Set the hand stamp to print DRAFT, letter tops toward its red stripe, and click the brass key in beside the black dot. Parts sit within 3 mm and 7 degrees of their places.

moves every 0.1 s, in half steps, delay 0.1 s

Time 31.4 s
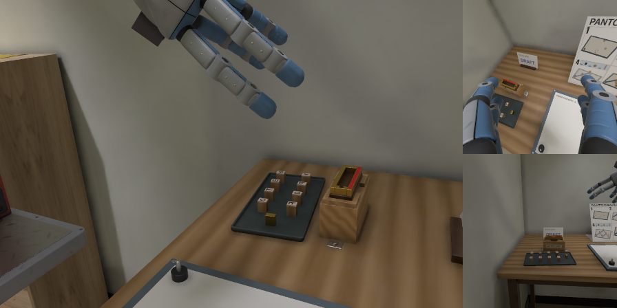C520 R511511354577564507497515401126t518426647i518574647m482574647r482426647e389413337

hold
B500504506
B500515521
B500528539
B501536551
B502536552
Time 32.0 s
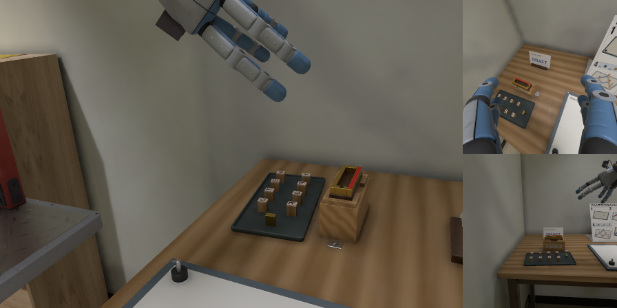C520 R515511375576564513505515401126t518426647i518574647m482574647r482426647e393414345

B502528541
B502515522
hold
hold
hold
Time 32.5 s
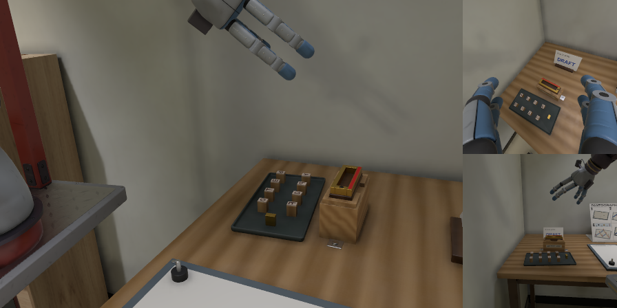C520 R519512402574564520514515402126t518426647i518574647m482574647r482426647e402413364

hold
hold
R504502499498498499500t500501500
R511504499495496496500t500504500i500496500m500496500r500504500
R520508501489492495500t500507500i500493500m500493500r500507500
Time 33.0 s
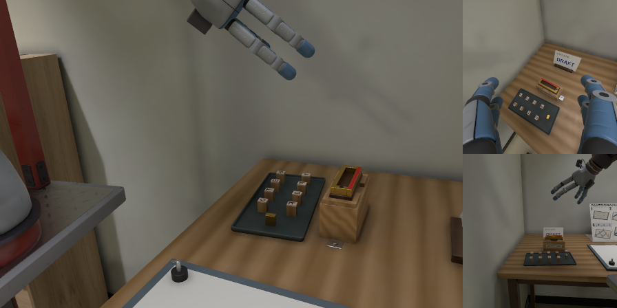C520 R519512401574564520515514402126t518427647i518574647m482574647r482426647e402413363

R528510503486488492500t500510500i500490500m500490500r500510500
R537516508482484491500t500510500i500490500m500490500r500510500
R539518515482478489500t500508500i500489500m500489500r500511500
R539524525482474489500t500506500i500489500m500489500r500511500
R533526532484470491500t500505500i500489500m500489500r500511500
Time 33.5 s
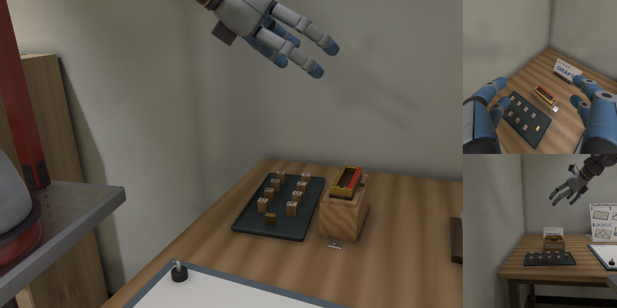C520 R528515404576561522530498405102t518441647i518558647m482558647r482442647e413413367

R527532538485466494500t500506500i500489500m500489500r500511500
R520538541489464495500t500507500i500489500m500489500r500511500
R511544544492462500500t500508500i500489500m500489500r500511500
R502550546493460502500t500508500i500489500m500489500r500511500
R490560545494460507500t500508500i500489500m500489500r500511500
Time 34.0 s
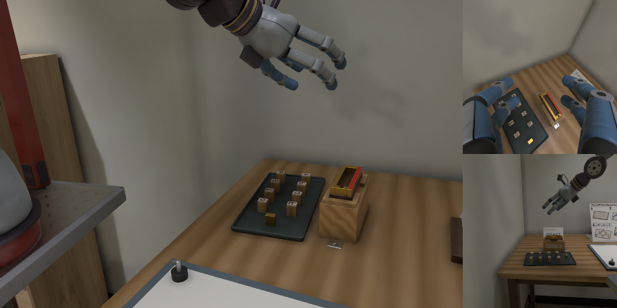C520 R533525415569561539558486420075t518451647i518542647m482542647r482458647e429415372

R480570542493458511500t500508500i500490500m500490500r500510500
R469576537494460515500t500508500i500495500m500495500r500505500
R463584529493462517500t500509500i500496500m500496500r500504500
R459584520495464517500t500510500
R461582514495468519500t500507498i500487497m500487497r500513497
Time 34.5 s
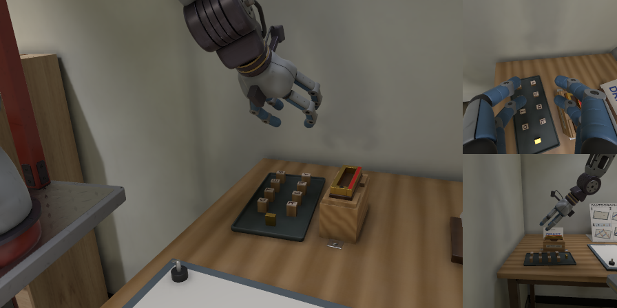C520 R525548426541572556585491449049t518466647i518531647m482531647r482469647e451422377

R462576508493474517500t500501500i500499500m500499500r500501500
R468568504494478515500t500501500
R475554499497484512500
R486544498498492506500t500502500
R494532498499496502500i500501500m500501500r500499500
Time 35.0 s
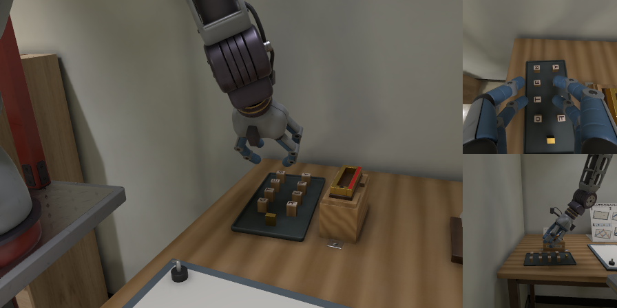C520 R517563427523578559593500464044t518469647i518529647m482529647r482471647e462429379

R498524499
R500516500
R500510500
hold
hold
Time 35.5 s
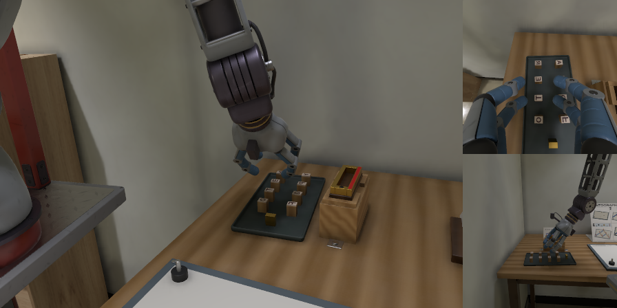C520 R517569426522578559594500465044t518470647i518530647m482530647r482470647e468432381

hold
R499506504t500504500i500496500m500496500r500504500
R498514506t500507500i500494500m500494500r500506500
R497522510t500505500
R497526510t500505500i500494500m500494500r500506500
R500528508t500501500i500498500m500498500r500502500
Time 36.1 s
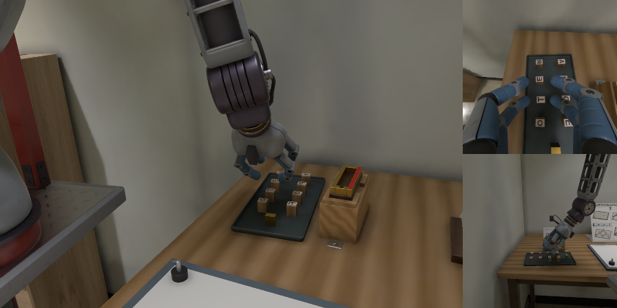C520 R516572428522578559594500465033t518476647i518525647m482525647r482475647e470434382

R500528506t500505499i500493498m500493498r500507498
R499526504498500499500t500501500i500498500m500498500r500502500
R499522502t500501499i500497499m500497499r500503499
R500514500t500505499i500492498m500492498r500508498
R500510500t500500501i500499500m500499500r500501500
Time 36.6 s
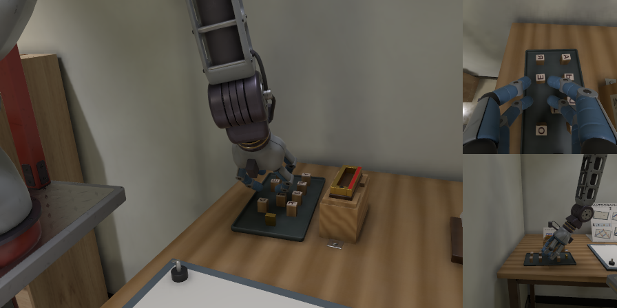C520 R516579429522578558594500465025t518479646i518520646m482520646r482480646e475439385

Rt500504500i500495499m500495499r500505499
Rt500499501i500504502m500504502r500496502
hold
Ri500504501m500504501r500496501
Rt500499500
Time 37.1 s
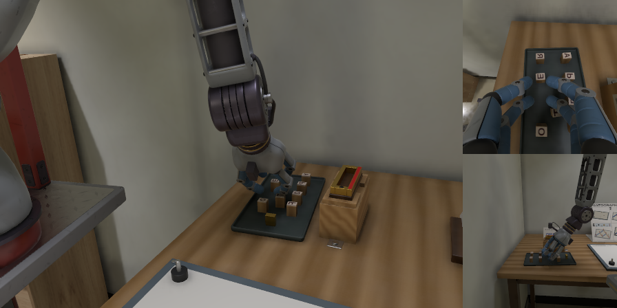C520 R516580429522578558594500465022t518481647i518519647m482519647r482481647e476440385

R500494500t500496500i500504500m500504500r500496500
R500488500
R501482498
R501478496
R504478493500498500500
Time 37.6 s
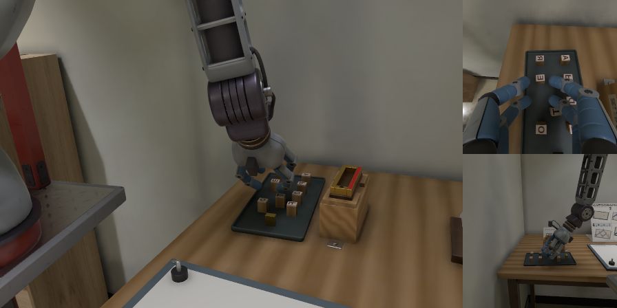C520 R516576429522578558594500465030t518477647i518523647m482523647r482477647e473437384

R509482488502494501500
R515490481502490501500
R516496478500490500500
R514500479500490500500
R511502482500492500500
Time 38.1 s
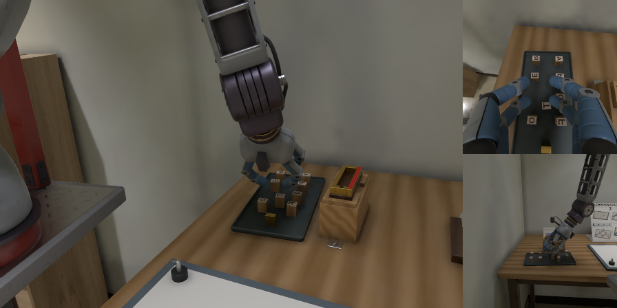C520 R519573425518578560596500471030t518477647i518523647m482523647r482477647e473436380

R507502489499494502500
R504500495
hold
R500500500
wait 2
R500504500500504500500t500503500i500497500m500497500r500503500
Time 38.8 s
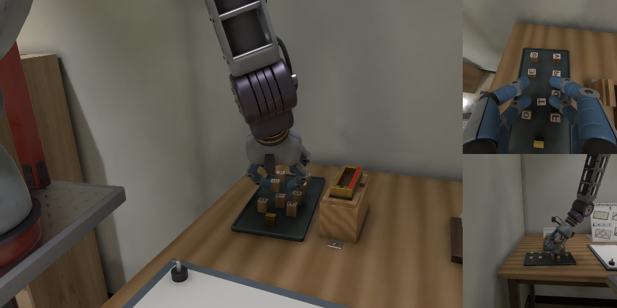C520 R520574423515578561597500475030t518477647i518523647m482523647r482477647e475437378

R501510498500506500500t500504499i500494498m500494498r500506498
R501516498500508500500t500501500i500498500m500498500r500502500
R502520499501510498500t500502499i500497499m500497499r500503499
R502520501501508498500t500505499i500493498m500493498r500507498
R500518500500504500500t500501500i500499500m500499500r500501500
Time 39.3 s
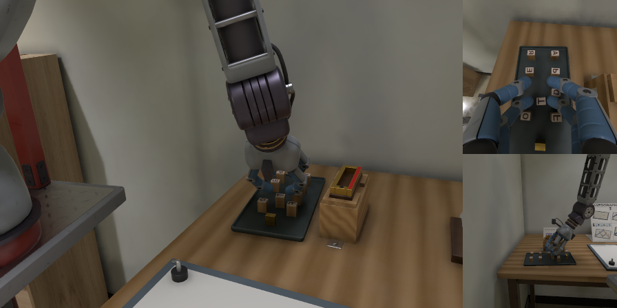C520 R521577422519578560595500469024t518480646i518519646m482519646r482481646e477439379

R498512499t500499501i500502501m500502501r500498501
R500508500
Rm500503501
hold
hold
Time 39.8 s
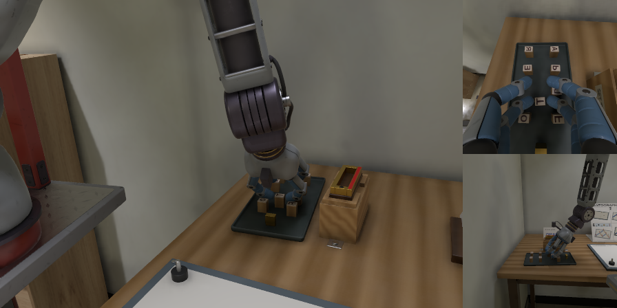C520 R521580422520578559595500468023t518481647i518519646m482519647r482481646e479441379

Rt500504500i500497500m500496500r500503500
Rt500505500i500495500m500495500r500505500
Rt500505500m500495500
Rt500505500i500495500m500495500r500505500
Rt500505500i500495500m500499500r500500499
Rt500505500i500495500r500500499
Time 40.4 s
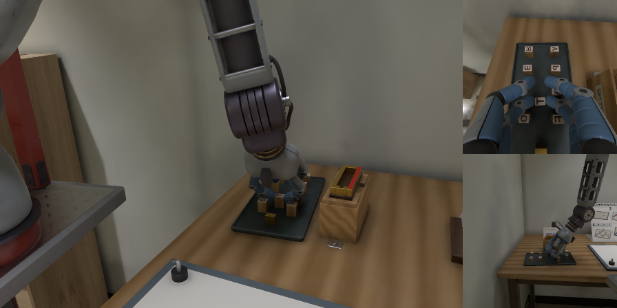C520 R521580422520578559595500468012t518486647i518514647m482516647r482484647e479441379

Rt500505500i500495500
Rt500505500i500495500
Rt500505500i500495500r500499500
Rt500501499i500498499m500496499r500502500
Rt500504498i500494497m500491497r500507498
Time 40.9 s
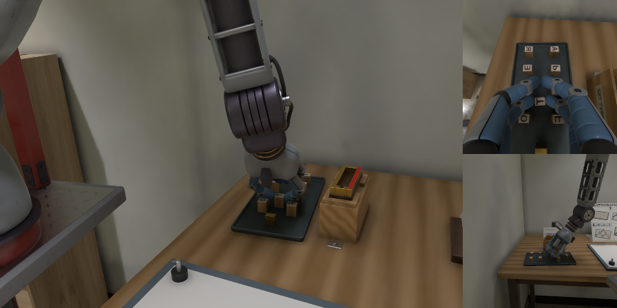C520 R521580422520578559595500468000t518494647i518508647m482516647r482483646e479441379

Rt500503498m500492497r500507498
R500494500500502500500t500502499i500496498m500494498r500505498
R501484498m500495498
R502466499500508500500
R507450498500518500500
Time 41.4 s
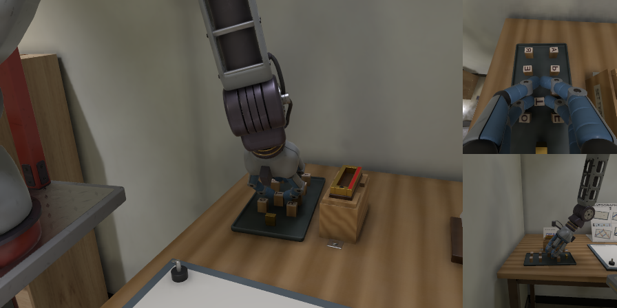C520 R521578422521578559594500467000t518494646i518507646m482514647r482483646e478440379

R509436498501528502500
R514430495501538502500
R516428496501550502500
R520430495501560502500
R519444493501558502500
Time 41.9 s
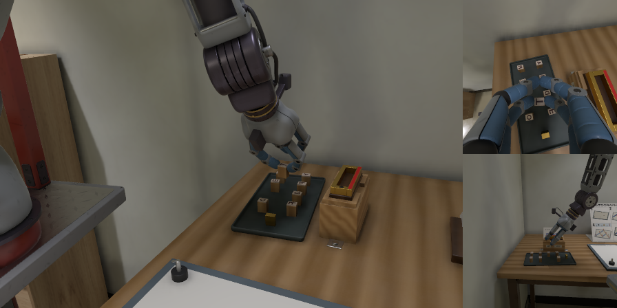C520 R525560421539578550577502436000t518494646i518507646m482514646r482483646e457425379

R516464494502550501500
R514480495502542501500
R514484495500538500500
R512488495500536500500
R510494494502534501500
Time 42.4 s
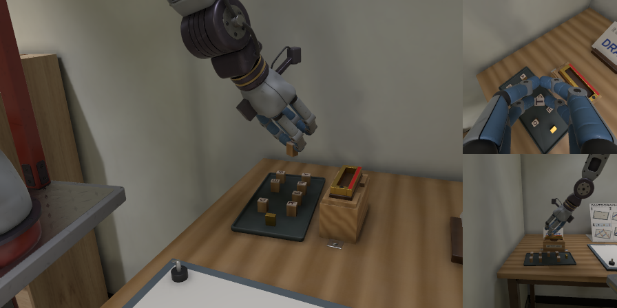C520 R529552419555578531544504410000t518494646i518507646m482514646r482483646e448422382

R512498495502534501500
R512500495502534501500
R510500494502534501500
R510500494502536501500
R512500495500538500500
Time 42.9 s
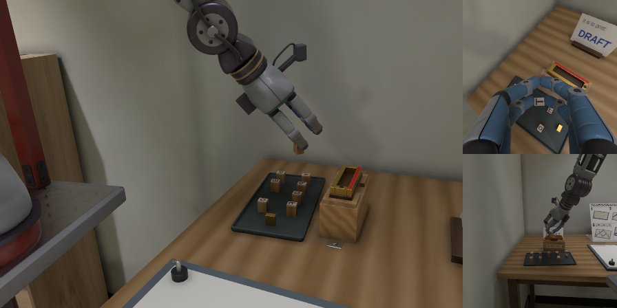C520 R532551418561578517518507402000t518494646i518507646m482514646r482483646e448422385

R512502493500540500500
R512502493502542501500
R515500492502552499500
R517500492502562499500
R517500492504570499500
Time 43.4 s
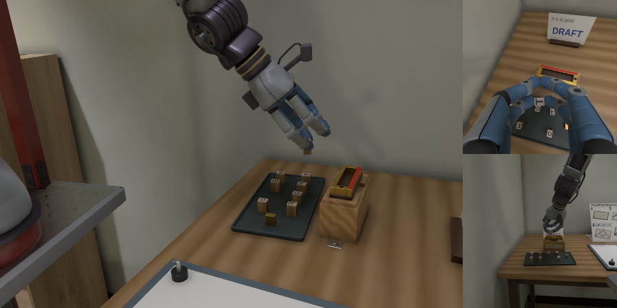C520 R535551416563577494480508402000t518494646i518507646m482514646r482483646e450425391

R517500492504576499500
R519502493502578499500
R519502493502578499500
R518500495503578497500
R520500495501578496500
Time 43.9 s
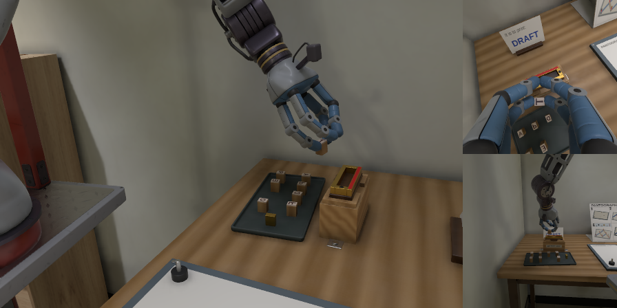C520 R540551412547578458423512437000t518494646i518507646m482514646r482483646e459432401

R520502495501576496500
R520500495501576496500
R519500497499574496500
R519502497499570496500
R517502498499562496500
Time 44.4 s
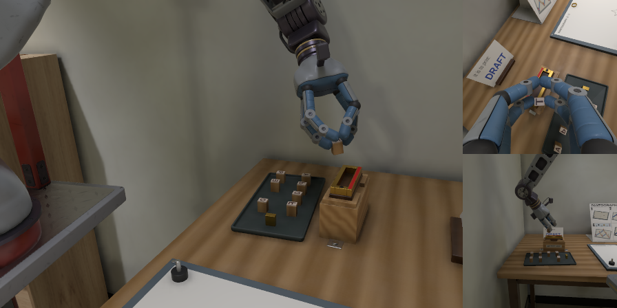C520 R544551411511578438401516502000t518494646i518507646m482514646r482483646e473446408

R516504496499554498500
R513508497499544498500
R509510498499534498500
R506510500499520498500
R504508499500510500500
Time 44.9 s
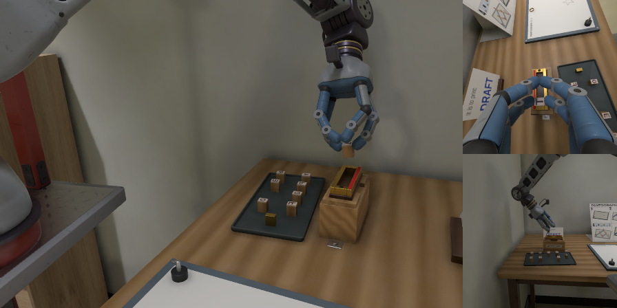C520 R546553410484577439413519546000t518494646i518507646m482514646r482483646e484458408

hold
R500502500
hold
hold
hold
R503502497500494500500
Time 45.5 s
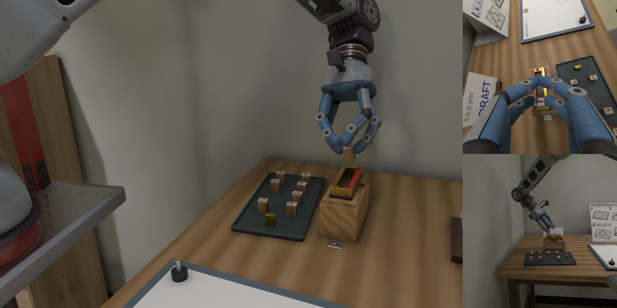C520 R547554410481577439415519550000t518494646i518507646m482514646r482483646e486460408

R504506495499490502500
R503512497499492502500
R502518501
R500518500
R500514500
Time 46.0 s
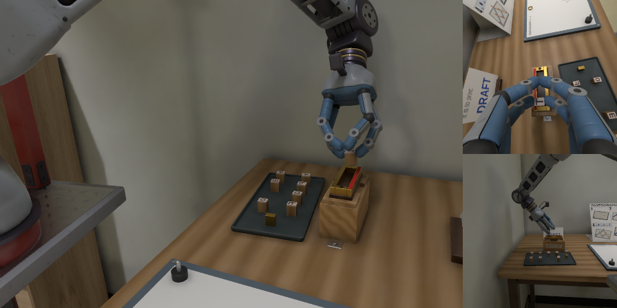C520 R548557410484577438413518545000t518494646i518507646m482514646r482483646e486461409

R500508500
R500506500
R498502501
R495502503
R498502501503500503500
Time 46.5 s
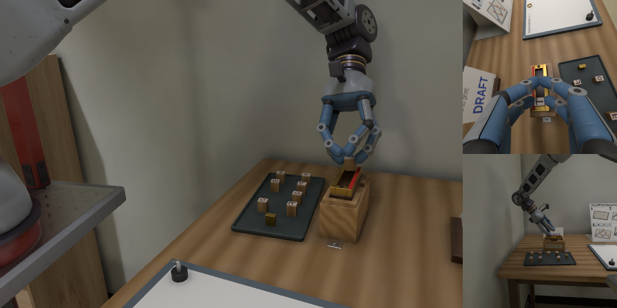C520 R547559410484577438413518545000t518494646i518507646m482514646r482483646e487461409

R502506501506500508500
R507508498512500516500
R509510496513500520500
R507506496510500515500
hold
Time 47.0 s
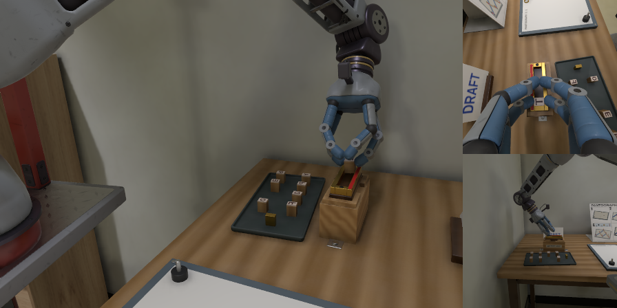C520 R548560409475579444411505546000t518494646i518507646m482514646r482483646e490465407

R500500500
hold
hold
R502502499501500502500i500497499
R504502499502500507500t500498499i500502499m500499499r500502499
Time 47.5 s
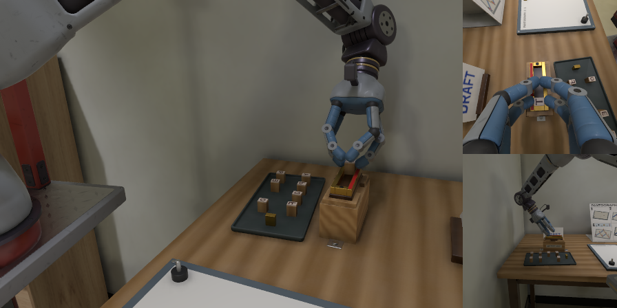C520 R548560409474580445411503546000t518494646i518507646m482514646r482483646e490465407

R504502499502500507500t500490500i500510500m500505500r500498500
Rt500484500i500515500m500508500r500494500
R500492500t500486501i500514501m500509500
R500486500m500506500
R498478499
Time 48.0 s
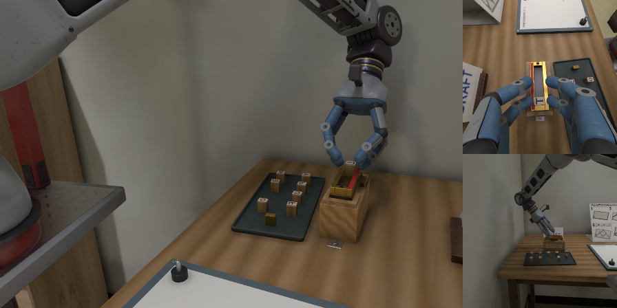C520 R549560409471579446411499546027t518478646i518520646m482522646r482478646e491466406

R492476500500498500500
R477480500500496500500
R461492500498494499500
R444512499498490499500
R432532500498488501500
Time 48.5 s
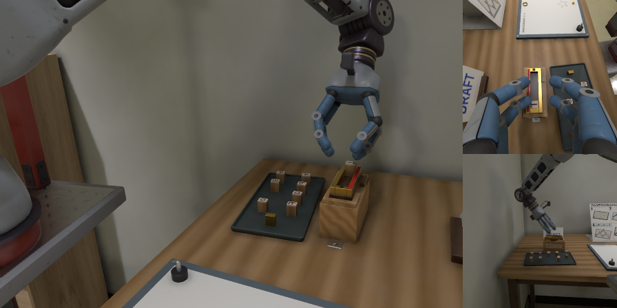C520 R544556409473579445410500544030t518477647i518523646m482523646r482477646e487460406

R428546499498488501500
R432552500498488499500
R440552500498492499500
R452550501500494500500
R471538500500496500500
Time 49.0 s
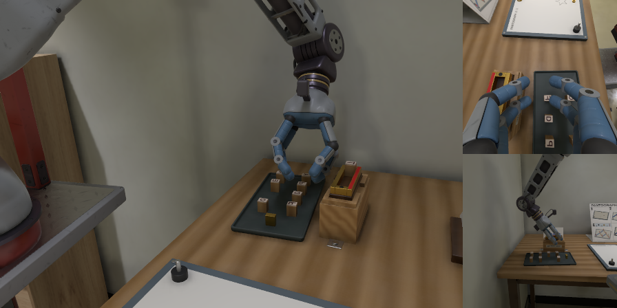C520 R527567409479578441406500534030t518477647i518523646m482523646r482477646e481454410

R487526501
R498514499
hold
hold
hold
